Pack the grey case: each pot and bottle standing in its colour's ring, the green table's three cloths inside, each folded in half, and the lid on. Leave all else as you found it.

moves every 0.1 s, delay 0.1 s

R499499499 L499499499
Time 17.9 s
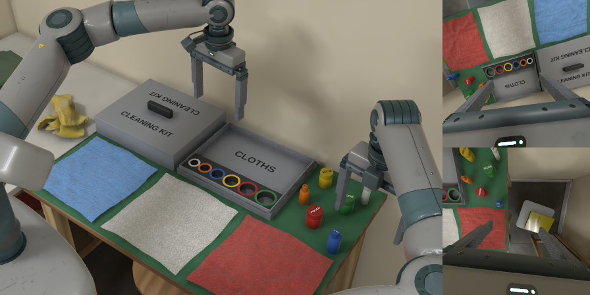C540 R584711437500600500573500432128e579656352 L506699522500600500427500568128e421645513

B504503503
B513509511
B525518520
B535526528
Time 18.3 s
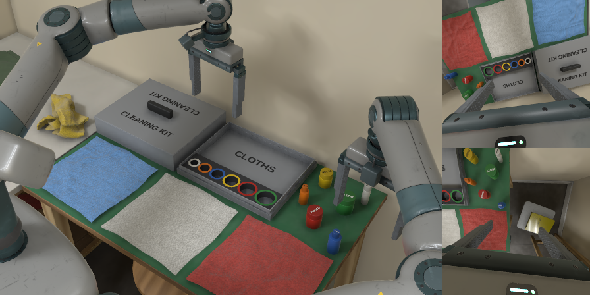C540 R583711442500600501574501433128e579656357 L503698526500600501426499567128e420645516

B540530532
B540529532
R498497497 B533524528
B523517519
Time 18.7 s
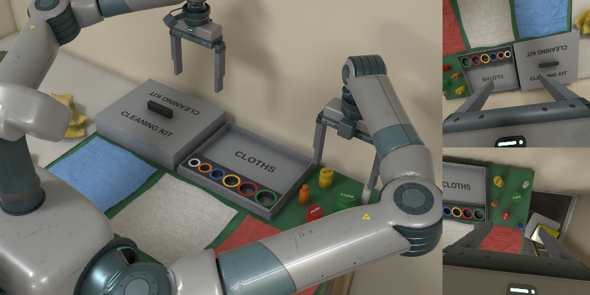C540 R577712479500600499580500440128e581656390 L490700555500600499420500560128e409645534

B509507509
hold
hold
hold
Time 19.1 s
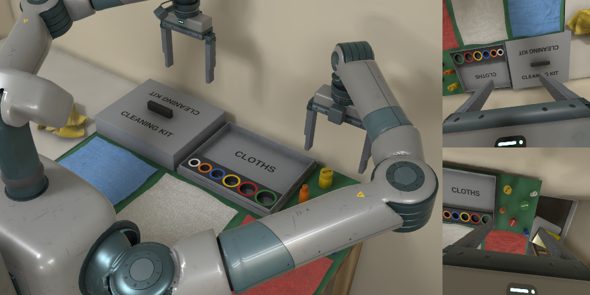C540 R575711486500600500582500442128e581656402 L486698560500600500418500558128e403644541

hold
hold
L498500501
hold
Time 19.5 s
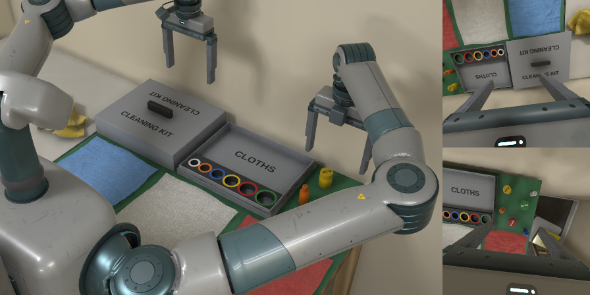C540 R575711487500600500582500442128e581656402 L486699561500600500418500558128e404645541

hold
hold
hold
hold
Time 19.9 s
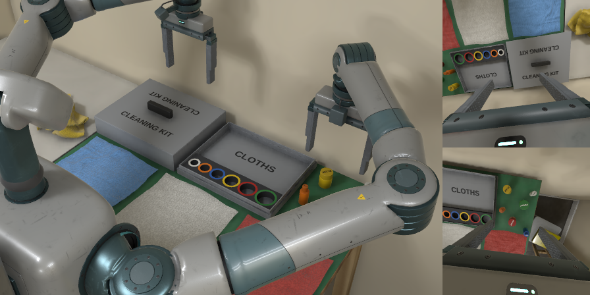C540 R575711486500600500582500442128e581656402 L486699560500600500418500558128e404645541

hold
R499500501500500500497 L495500497500502500500
R500502504500500500492 L490501496500505500493
R500505508 L484503494500509500500
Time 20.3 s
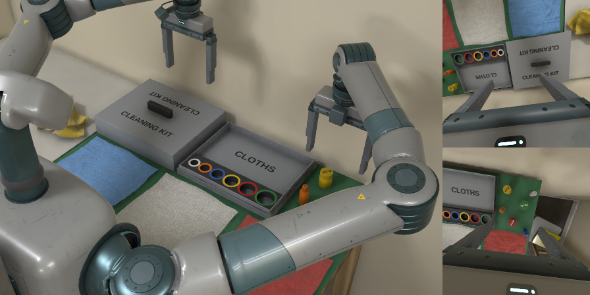C540 R575711487500600500582500442120e581656402 L486699560500600500419500559124e404645541

R500507511500500500491 L478504492500513500494
R501509515 L472506489500517500500
R502511517500500499492 L466507487500520500494
R502513519 L463508486500522500500
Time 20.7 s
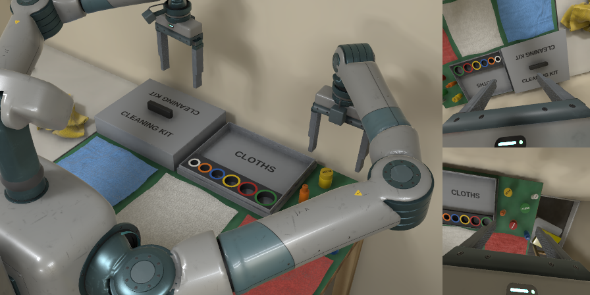C540 R576714491499600500582500442103e580657405 L479701557500600500429500570109e397646542

R502514520500500500491 L462509485499522500493
R502514520 L462509485499523500500e465509504
R502513520501500500492 L462509485499523500493e463507502
R502513520 L462508485500523500500e465507501
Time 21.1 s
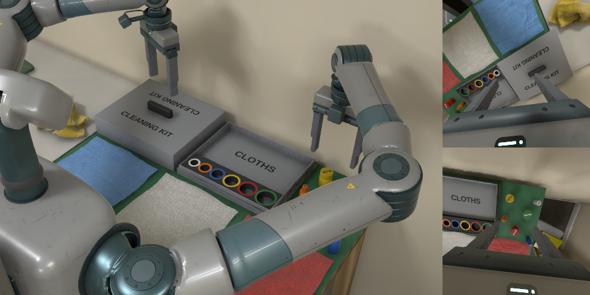C540 R576719497499600499582500442086e578660412 L467704553500600500449500586095e384649544

R502513520501500499492 L462508485500523500494
R502513520 L462508485500523500500
R502514520500500499491 L462509485499523501494
R503514520 L462509485499522501500
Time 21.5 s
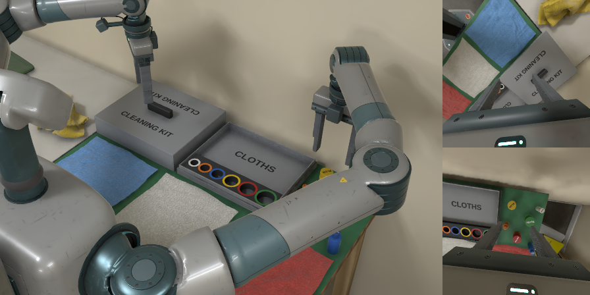C540 R577723504500600500582500442069e576662418 L454707548501600501473500596083e371652544

R503514520500500500491 L463508485499522501493
R503515519 L463508485500523500500
R502516518501500500493 L463508485500523500493
R501518516 L462509485500523500500
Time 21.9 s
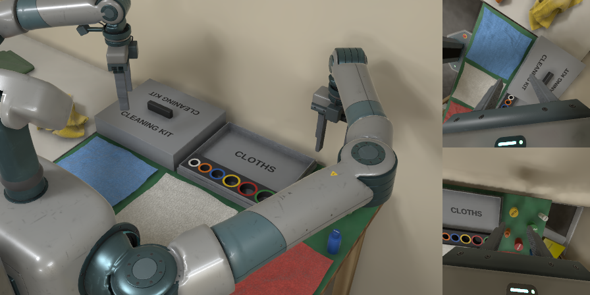C540 R578728511500600499582500442053e572665425 L442710544500600500499500600069e359655543

R502519513 L462509485500523501494
R501521510e492510514 L463508485500523501500
R502523508 L463508484500523500493
R501524505 L463508484499522500500
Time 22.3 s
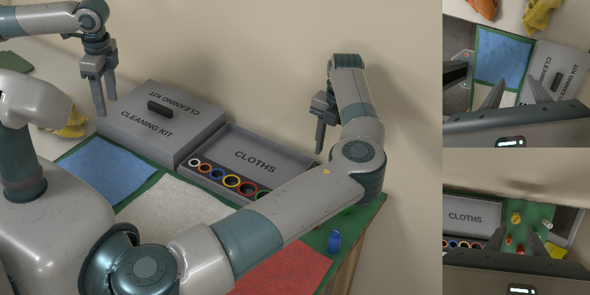C540 R579735516500600500582500442053e569669430 L430713539500600501525499597056e347659541

R501524503 L463508485499522500496
R500522501 L467507486499520501500
R500519499 L472506488500518501500
R500514499 L478505490500514500500
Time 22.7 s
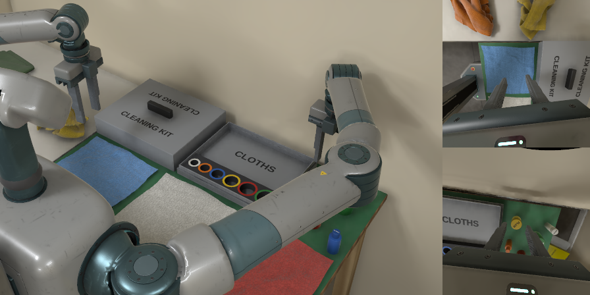C540 R579743517500600500582500442053e568672432 L418716535500600500548500588052e335663536

R500510498 L484503492500510500500
R500506498 L490501495500506500500
L495500497500503500497
L499499498500501500497
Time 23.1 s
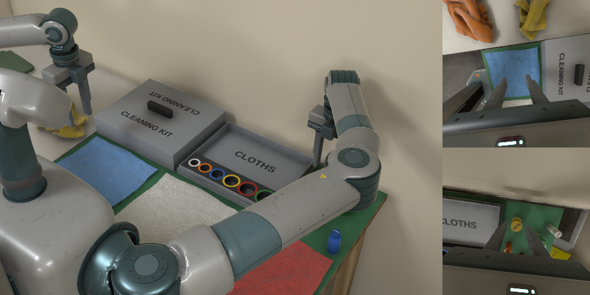C540 R579746517500600500582500442053e569675432 L413717533500600500557500582050e329665533

hold
hold
L500499499
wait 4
R500498498 L500498497
hold
hold
